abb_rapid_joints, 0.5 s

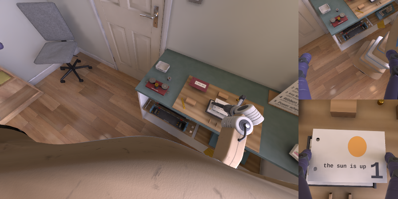R joints -1 -11 21 108 25 -67 63, 393 -413 72, 50 -22 -84, -40 -92 0, 125, tips 0 -71 146, 0 71 147. L joints 77 122 -12 140 -62 67 -164, 175 328 524, 40 -51 -76, -80 -60 -2, 126, tips 0 75 146, 0 -74 147. Torso joints 598. Base. Head 8 62. Camera 77 11 668, 46 7 -88, 15 -99 0
T_ROB_R: MoveAbsJ [-0.7,-11.2,21.3,107.9,24.6,-67.1,62.7], vmax, fine, tool0;
T_ROB_R: g_MoveTo 125.4;
T_ROB_R: Set_thumb [0.0,-70.6,146.5];
T_ROB_R: Set_index [0.0,71.5,147.2];
T_ROB_L: MoveAbsJ [77.0,122.1,-11.7,140.3,-61.8,67.2,-164.0], vmax, fine, tool0;
T_ROB_L: g_MoveTo 126.1;
T_ROB_L: Set_thumb [0.0,74.6,146.0];
T_ROB_L: Set_index [0.0,-74.1,146.5];
Set_torso [598.2];
Set_base [0.0,0.0,0.0];
Set_head [8.4,62.2];

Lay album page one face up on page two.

T_ROB_R: MoveAbsJ [-2.4,-11.4,17.7,108.8,28.2,-66.2,62.2], vmax, fine, tool0;
T_ROB_R: g_MoveTo 110.4;
T_ROB_R: Set_thumb [0.0,-58.3,149.1];
T_ROB_R: Set_index [0.0,55.5,151.2];
T_ROB_L: MoveAbsJ [77.0,122.1,-11.8,140.2,-61.9,67.2,-164.1], vmax, fine, tool0;
Set_base [-0.1,0.0,0.0];
